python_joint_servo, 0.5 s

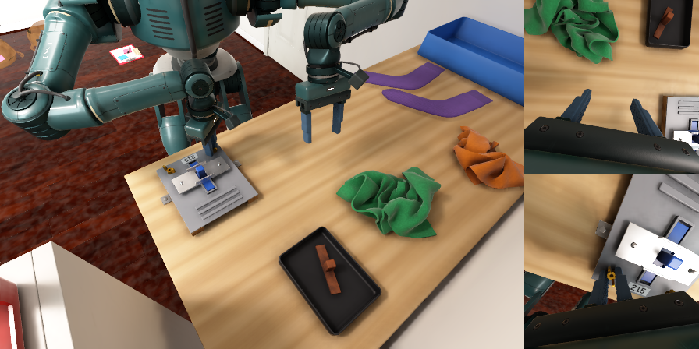R joints 74 18 -85 114 -105 96 38, 339 -10 35, 1 -1 -100, 83 -56 1, 14. L joints 93 62 -89 123 -105 86 71, 446 249 132, 34 5 -94, 16 -99 1, 70. Torso joints 287. Base. Camera 817 -14 539, -57 18 -80, 27 96 2
right.servo_j([1.284, 0.322, -1.489, 1.984, -1.832, 1.675, 0.668])
right.gripper.move(0.014)
left.servo_j([1.631, 1.075, -1.553, 2.145, -1.833, 1.494, 1.236])
left.gripper.move(0.070)
torso.move(0.287)
base.move(0.000, 0.000, 0.000)

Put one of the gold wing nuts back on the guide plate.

right.servo_j([1.355, 0.279, -1.430, 1.814, -1.763, 1.701, 0.536])
right.gripper.move(0.007)
